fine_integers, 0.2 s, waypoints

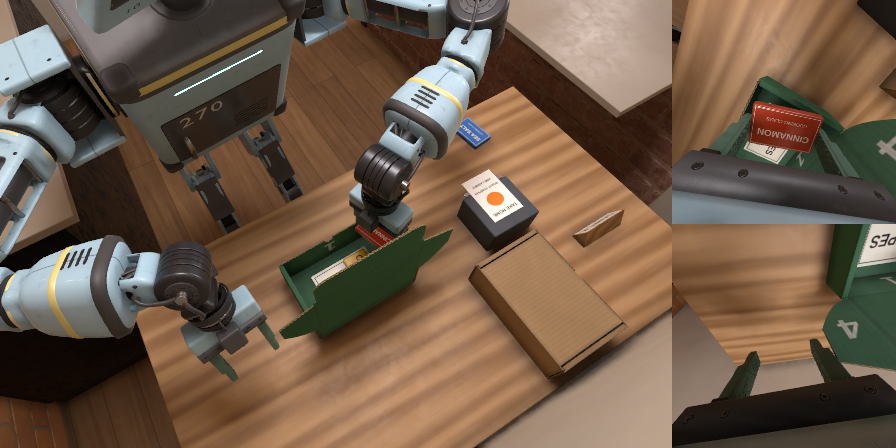R 546 -211 956, 42 2 -91, -3 100 0, 70. L 466 115 901, -1 0 -100, 97 23 -1, 84. Base. Camera 765 -144 1668, -42 23 -88, 57 82 -6
54589,-21059,95640,-407,27094,129,6999,46628,11453,90074,-19497,-24517,113,8407,0,0,0

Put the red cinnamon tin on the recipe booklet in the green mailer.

54569,-21072,95624,-410,27096,139,6999,47237,5041,89875,-21503,-22863,187,7851,1,8,0
